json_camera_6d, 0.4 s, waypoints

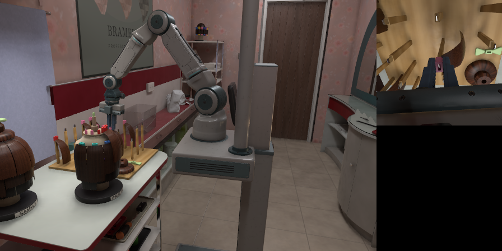R -376 7 1364, -10 95 30, 96 17 -21, 11. Base. Camera 1355, 2 -96 -27
{"arm": {"position": [-0.376, 0.007, 1.364], "rotation": [0.246, -0.263, 0.933, 0.964, 0.170, -0.206], "gripper": 0.011}, "base": [0.000, 0.000, 0.000]}

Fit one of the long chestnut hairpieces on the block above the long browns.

{"arm": {"position": [-0.375, -0.002, 1.361], "rotation": [0.246, -0.262, 0.933, 0.964, 0.171, -0.206], "gripper": 0.007}, "base": [0.000, 0.000, 0.000]}
